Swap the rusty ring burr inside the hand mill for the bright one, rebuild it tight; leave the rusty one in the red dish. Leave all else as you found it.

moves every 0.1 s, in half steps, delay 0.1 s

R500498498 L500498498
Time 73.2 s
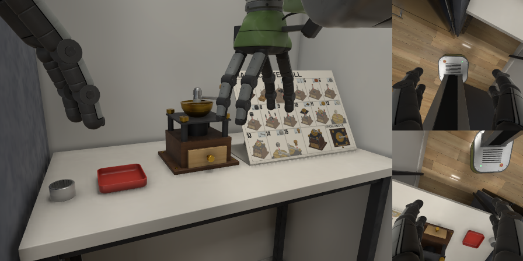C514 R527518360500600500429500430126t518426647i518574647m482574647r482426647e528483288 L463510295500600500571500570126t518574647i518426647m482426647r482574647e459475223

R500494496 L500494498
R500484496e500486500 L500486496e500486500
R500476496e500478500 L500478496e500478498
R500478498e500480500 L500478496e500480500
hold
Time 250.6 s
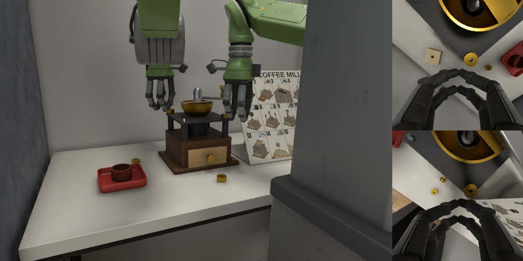C514 R528534422500600500543500590000t518495643i518507648m482506646r482493646e584481370 L473534458500600500461500408000t518509645i518494645m482492644r482507644e483488383

Rt500493500i500495498m500498498r500502498 Lt500490495i500514493m500514493r500486493
Rt500506495i500482490m500484491r500516491 Lt500482491i500525485m500526485r500474485
Rt500517492i500473482m500475485r500525484 Li500523486r500476485
Rt500518491i500475482m500475483r500526483 Lt500491496i500513494m500514493r500486493
Rt500511495i500484490m500483490r500518490 Lt501499500i500503499m500504499r500496499
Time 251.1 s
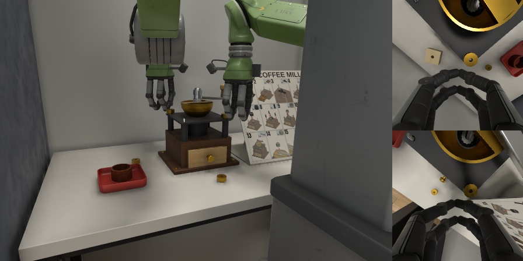C514 R528534422500600500543500590000t518490642i518501644m482505643r482495643e584481370 L473534458500600500461500408000t518508644i518495644m482493644r482505644e483488383

Rt500503498i500493496m500492496r500508496 Lt501503501i500497501m500498501r500502501
Rt500496501i500503501m500503501r500498501
Rt500495501i500503501m500503501 Lt500501500m500499500
Ri500503501r500498501 Lt500494498i500508497m500507496r500493496
Rt500504499i500493497m500494497r500507497 Lt500485493i500520490m500520489r500480489
Rt500514495i500481489m500481490r500519490 Lt500481489i500526483m500526483r500474482
Rt500520491i500474482m500474484r500526483 Lt500488493i500517490m500517490r500483490
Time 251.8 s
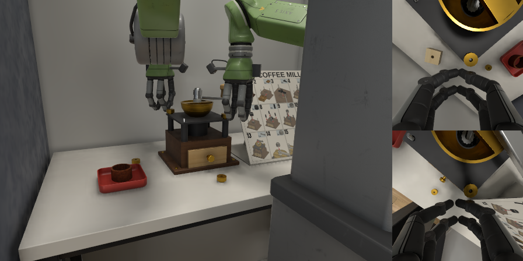C514 R528534422500600500543500590000t518488643i518501644m482507643r482494644e584481370 L473534458500600500461500408000t519507644i518496644m482494643r482505643e483488383

Rt500515494i500480487m500479488r500521487 Lt500495498i500507497m500507497r500493497
Rt500507498i500489494m500489495r500511494 Lt500502501i500498502m500498502r500502502
Rt500499501i500499500m500499500r500501500 Lt500502501i500497502m500498502
Rt500496501i500503501m500503501r500496501 Li500498501r500501501
Rm500503501r500497501 Lt500499499i500502499m500502499r500498499
Rt500500499i500499499m500500499r500501499 Lt500489495i500515492m500514492r500486492
Rt500510496i500486492m500486493r500515493 Lt500481490i500526484m500524484r500476483
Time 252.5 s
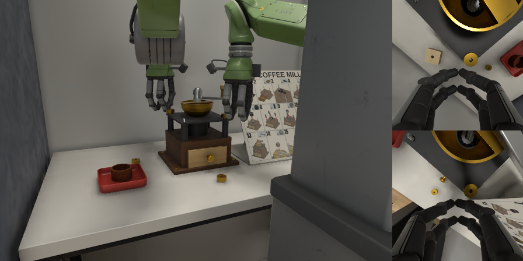C514 R528534422500600500543500590000t518487644i518503645m482508644r482492644e584481370 L473534458500600500461500408000t519508644i518496644m482493644r482505644e483488383

R503498502t500511496i500485492m500485493r500516492 L499498495t500483490i500523484r500478484
R510498511t500501499i500499498m500497498r500502498 L491498485t500496496i500508493m500507494r500494494
R514498520t500489502i500517503m500514503r500485503 L487498476t500514501i500487501m500485502r500516502
R511498523t500483503i500526504m500522504r500477504 L489498472t500522503i500476504m500474505r500526505
R504498521t500486502i500522503r500481503 L497498475m500476505
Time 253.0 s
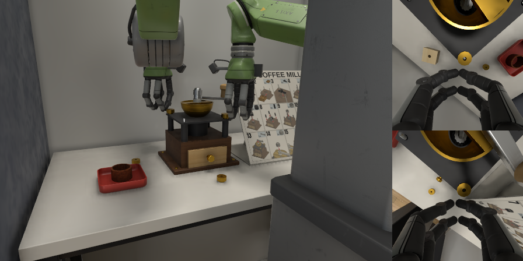C514 R530533426500600500543500590018t518480645i518514646m482516645r482483646e583481370 L471534454500600500461500408016t519518645i518486645m482483644r482517644e482490380

R492500516t500494501m500510501r500490501 L510498480t500509501m500487502r500513502
R481500512i500504500 L521500485t500501500i500496500m500497500r500503500
R476498509t500501501i500501500r500501500 L525498490m500501500r500499500
R479498508i500499500m500499500r500501500 L523500489t500499500i500501499m500503500r500498500
R485498505t500501500 L517500492t500498500i500501500r500497500
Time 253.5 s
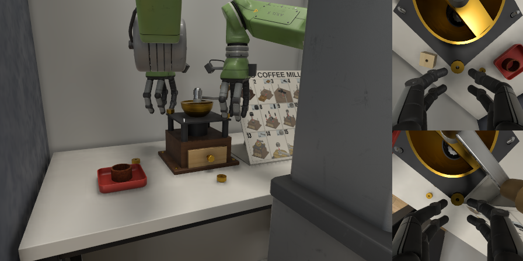C514 R526533430500600500543500590035t518474646i518525647m482526646r482474647e579481374 L475534451500600500461500408037t519527646i518474647m482472646r482528646e484492377

Rt500501500r500501500 L509500494i500501500m500502500
R498498499m500499500 Li500501500m500502500r500498500
Rr500501500 L502498497i500501500
Rm500499500 L501498498i500501500r500499500
Rt500501500i500499499m500499500r500501500 Li500501500m500501500r500499500
hold
Lt500499500i500501500r500499500
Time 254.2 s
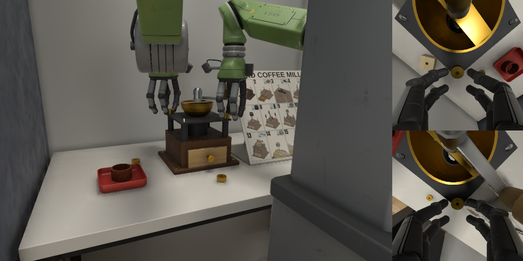C514 R525533430500600500543500590031t518476646i518524646m482524646r482476647e578482375 L476534450500600500461500408032t519524646i518476646m482476646r482524646e485492377

Lm500501500r500499500
hold
L501498498
hold
R501500498
L501498498
hold
Rt500501500i500499500m500499500r500501500 Li500501500m500501500r500499500
Rt500504500i500496500m500496500r500505500 Lt500494500i500505500m500506500r500496500
Rt500504500 Lt500491500m500509500r500496500
Rt500504500i500496500m500496500r500505500 Lt500497500i500505500m500504500r500496500
Rt500504500i500496500m500496500r500505500 Lt500501500i500505500m500504500r500496500
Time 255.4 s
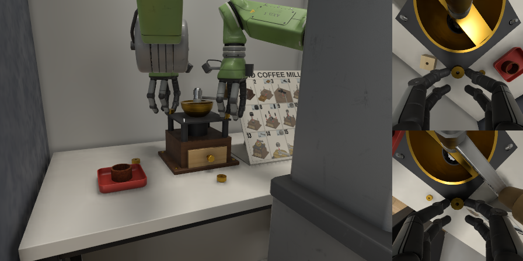C514 R525534430500600500543500590024t518480646i518520646m482521646r482480647e578482375 L476534450500600500461500408022t519518646i518480646m482482646r482521646e485492377

Rt500504500i500496500m500496500r500504500 Lt500502500i500502500r500496500
Rt500499500i500496500m500496500r500503500 Li500499500r500496500
Rt500505498i500493498m500494498r500507498 Lt500495499i500509497m500507498r500493498
Rt500513495i500484493m500485494r500516493 Lt500489497i500516494m500513495r500488495
Rt500519492i500475488m500478489r500523488 Lm500512495r500489495
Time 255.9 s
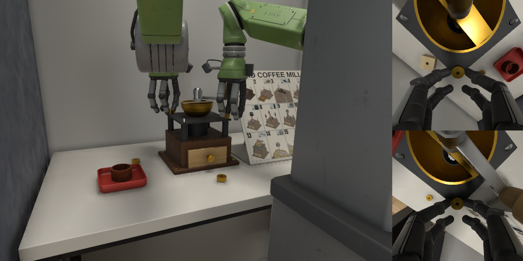C514 R525534430500600500543500590019t518482646i518517646m482514645r482488645e578482375 L476534451500600500461500408020t519519646i518482646m482487645r482514645e485492377

R499498497500502500500i500476489 L499498497500502500500t500490496i500516494m500509496r500492496
R499498495500520500500t500519492i500475489m500486493r500514493 L503498499500520500500t500489496i500518494m500506498r500494498
R498498492500542500500 L505498503500542500500t500487495i500521492m500508497r500492497
R496498491500558500500 L507498504501558498500t499486494i500523490m500510495r500490495
R495498490500560500500 L507498504501560498500t499484493i500526488m500512493r500487494
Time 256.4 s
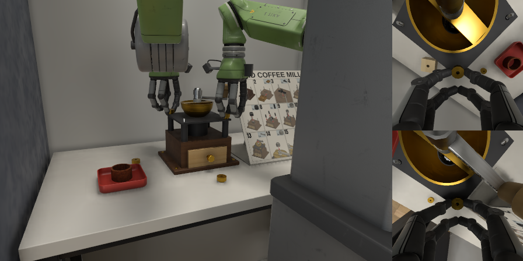C514 R525534429500600500559500581017t518484646i518517646m482507642r482496642e578483375 L477533451500600500445500417019t519518646i518483647m482495643r482507642e485491377

R497498493500542500500 L504498500502542501500t499482493i500528487m500514493r500486493
R498498496500518500500 L502498501502520501500
hold
L498498499
hold
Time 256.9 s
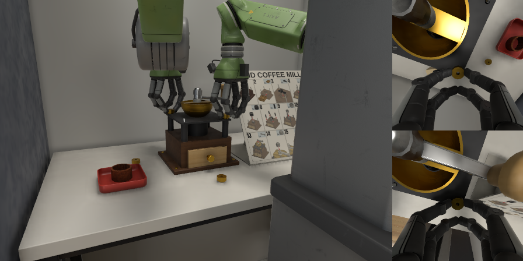C514 R524534428500600500577500564017t518484646i518517646m482507642r482496642e578484375 L478534452500600500426501433018t519517646i518484646m482495642r482506642e485491378

hold
R498498496500524500500 L502498501500524500500
R494498494500550500500 L505498503500548500500
R493498493502562501500 L508498502500560500500
R493498493502558501500 L509498501500558500500
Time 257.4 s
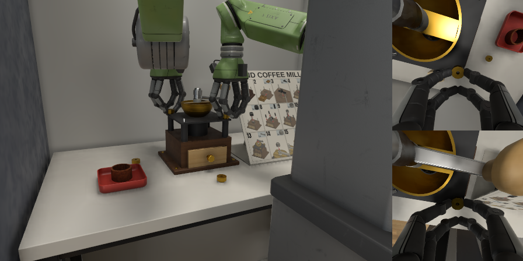C514 R523534428500600500589500546017t518484646i518517646m482507642r482496642e578485375 L478534453500600500413500450017t519517646i518484646m482495642r482506642e485490378

R496498495500536500500 L505498499502538501500
R499498497500516500500 L502498497502516501500
L500498496500504500500
hold
hold
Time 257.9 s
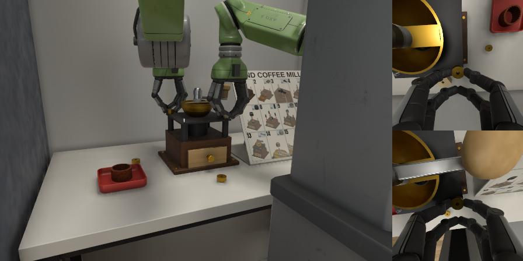C514 R522534428500600500597500525017t518484646i518517646m482507642r482496642e578486376 L479533453500600500405500470018t520517646i518483646m482495642r482506642e486490378

Rt501514494i499480491m500489495r500510495 Lt499487494i500521491m500510494r500490495
Rt500505499i500493498m500496499r500504499 Lt500495499i500507498m500504499r500496499
Rt500499500i500501500m500501500r500499500 Lt500501500i500499500m500499500r500501500
Rt500499500i500501500r500499500 Lt500501500i500499500m500499500r500501500
Rt500499500i500502500m500502500r500498500 Lt500502500i500499500m500498500r500502500
Rt500498500i500502500m500502500r500498500 Lt500502500i500499500m500498500r500502500
Rt500495500i500505500m500507501r500492501 Lt500505500i500496500m500492501r500508501
Rt501495499m500510502r500488502 Lt499504500i500495499m500488502r500510502
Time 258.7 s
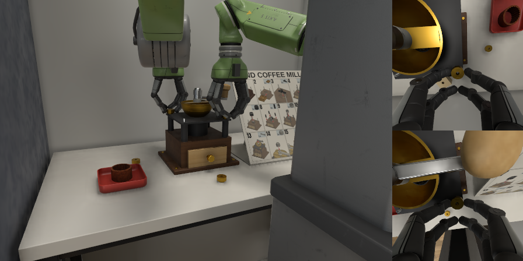C514 R522533428500600500597500525024t517480647i518520646m482510643r482493643e578486376 L479533453500600500404500470025t520520647i518480647m482492643r482510643e486490378

Rt501498500i500503500m500510503r500488503 Lt499502500i500497500m500488503r500511503
Rm500508503r500491503 Li500499500m500491502
R499498497500494500500m500505502r500494502 Lm500494502r500505502
R505500499500468500500m500503501
R509500501500438500500
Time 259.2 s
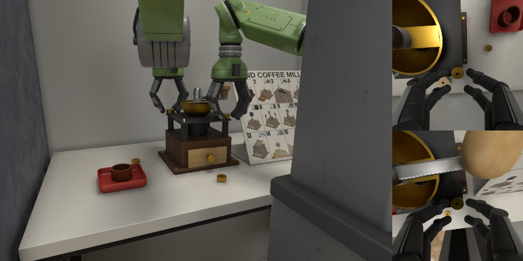C514 R522533428500600500596500529031t518477647i518523647m482522646r482478646e578486376 L479533453500600500404500470031t519523647i518476647m482478646r482522646e486490378

R511500505500422500500r500499500 Lr500501500
R510498506500418500500m500501500r500499500
R510498506500418500500 Lr500501500
R507500507500424500500
R504500505500450500500
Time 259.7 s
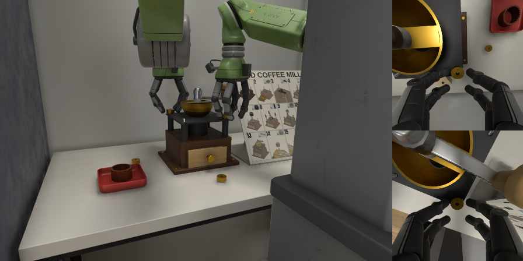C514 R525534429500600500556500583031t518477647i518523647m482523647r482477646e578482375 L479533453500600500404500470031t519523647i518476647m482477647r482523647e486490378

hold
hold
hold
Rt500506500i500495500m500495500r500504500
hold
Rt500506500i500495500m500495500r500504500
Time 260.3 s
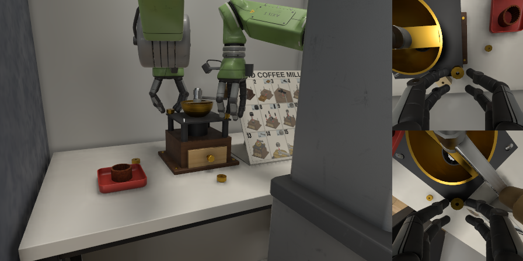C514 R525534430500600500543500590025t518480647i518521647m482521647r482478646e578482375 L479533453500600500404500470031t519523647i518476647m482477647r482523647e486490378

Rt500501500i500495500m500495500r500504500
R501498498r500504500
Rt500506498i500494498m500495498r500505498
Rt500514495i500485494m500486494r500514495
Rt500520491i500476489m500478489r500521490
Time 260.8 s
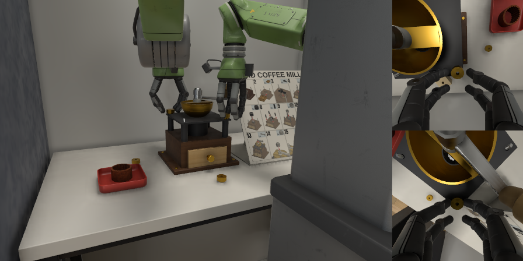C514 R525534430500600500543500590019t518482647i518517647m482514646r482485645e578482375 L479533453500600500404500470031t519523647i518476647m482477647r482523647e486490378

R500498496500512500500t500520491i500475488m500481491r500519491
R497498493500536500500t500520492i500474488
R495498492502554501500r500513494
R496498491503562499500
R497498493500550500500t501518493i500476490m500490496r500510496
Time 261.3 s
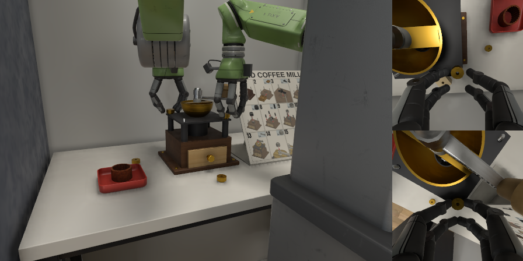C514 R524534429500600500565500576017t518484647i518517646m482505642r482494642e578483375 L479533453500600500404500470031t519523647i518476647m482477647r482523647e486490378

R498498496500526500500t501516493i500480491m500493497r500507497
Rt501513494i500483493m500496498r500504498
Rt501511496i500486495m500499500r500501500
Rt501510497i500488496m500501501r500500501
Rt501510496i499487495m500499500r500501500
Ri499488496m500499500r500501500
R499500497500514500500t501507497i499492497m500503501r500497500
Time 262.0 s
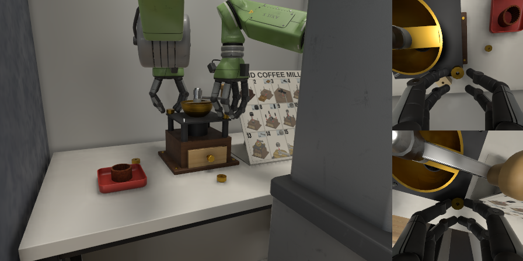C514 R524533428500600500577500564018t517483647i518518647m482506643r482492644e578484375 L479533453500600500404500470031t519523647i518476647m482477647r482523647e486490378

R496500495500538500500t501506498i499493498m500504502r500496501
R494498494500556500500t501507498i499492498m500503501r500497501
R493498493500562500500t501511497i499487496m500497499r500503499
R494500494500548500500t501515494i499481492m500491495r500510496
R499500495500526500500t500513495i499482493m500492496r500508496
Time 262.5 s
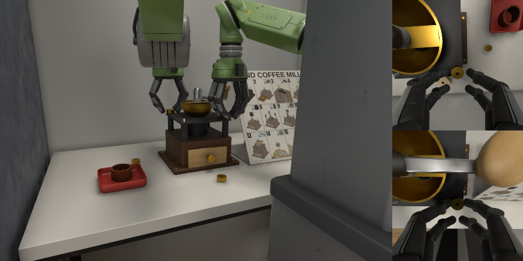C514 R522533428500600500595500531019t518484647i518518647m482508644r482491644e577486376 L479534453500600500404500470031t519523647i518476647m482477647r482523647e486490378

Rt500507498i499490497m500502501r500498501
Ri499491498m500504502r500496502
Rt500506498i499492498
Ri499492498m500503501r500497501
Rt500505498i499494498m500503501r500497501
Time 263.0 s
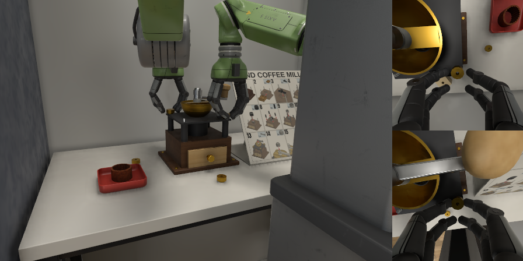C514 R522533428500600500597500525019t518483648i518518647m482509644r482489645e577486376 L479533453500600500404500470031t519523647i518476647m482477647r482523647e486490378

Rt500503499i499497499m500501500r500499500 L501494498t500501500i500499500m500498500r500501500
Rt500501500i500499500m500499500r500501500 L501486498
R499494497t500499500i500501500m500499499r500501499 L493476496500502500500
R499484497t500498500i500502500m500501500r500499500 L482464491500506500500
R501476487500502500500t500498500i500502500m500502500r500498500 L463468480500510500500
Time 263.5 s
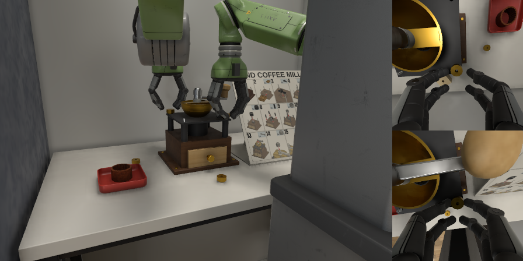C514 R522532428500600500597500525023t518481648i518520647m482510644r482489644e577486376 L478529452500600500404500472033t519524647i518475647m482475647r482524647e485488379

R501474468500508500500t500497500i500503500m500503500r500497500 L443486463500516500500
R497494444500518500500t500494499i500507499m500511501r500490501 L434518448500522500500
R492532425500528500500i500504500m500511502r500490502 L442552438500528500500
R488568420500538500500t500497499i500502500m500510502r500491502 L454580441499532502500
R483592424498546499500 L466596456499534502500
